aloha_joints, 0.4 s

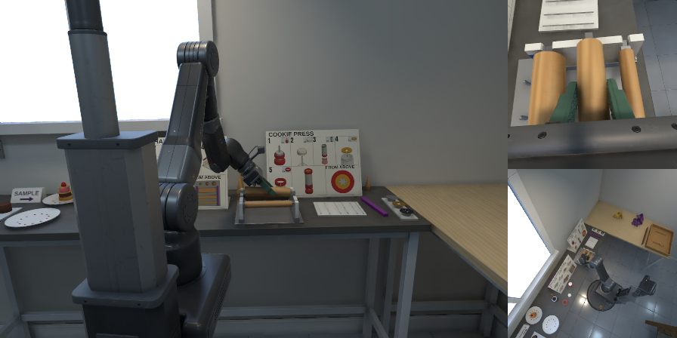R joints 7 41 109 -73 45 -43, 510 -228 100, 9 -70 -71, -99 -13 0, 35. Torso joints 480. Base. Camera -648 -303 496, 96 12 -26, 12 -99 -2
[0.123, 0.719, 1.904, -1.279, 0.789, -0.746, 0.32, 0.480, 0.000, 0.000, 0.000]

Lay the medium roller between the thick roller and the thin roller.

[0.137, 0.746, 1.906, -1.320, 0.778, -0.708, 0.00, 0.480, 0.000, 0.000, 0.000]
